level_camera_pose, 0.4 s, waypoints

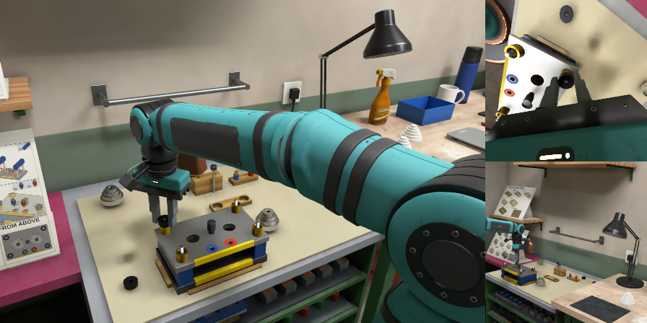R -153 482 658, 0 100 0, -94 0 33, 29. Camera 601, 2 45 89, 100 -4 0
R462621414500600500406500533029

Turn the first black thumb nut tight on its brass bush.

R462621415500600500476500597000
